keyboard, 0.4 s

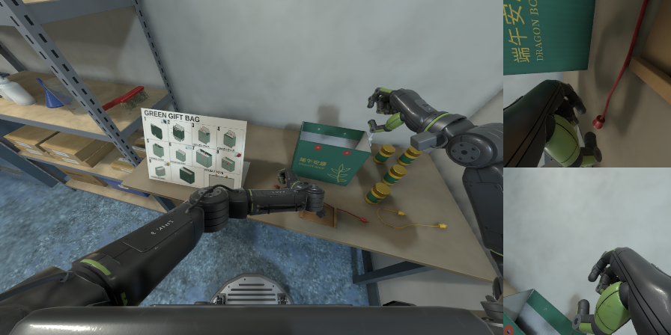R 325 267 415, -27 71 65, -10 -69 72, 17, tips 17 24 107, 17 70 108, 6 43 74, -10 40 66, -21 39 59. L 106 588 398, -64 70 30, -43 0 -90, 17, tips 17 -25 106, 17 -69 108, 7 -44 74, -10 -41 66, -22 -39 59. Base. Head 0 50. Camera 1392, 0 77 64, 100 0 0

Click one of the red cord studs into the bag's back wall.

L> a1 f14 x1
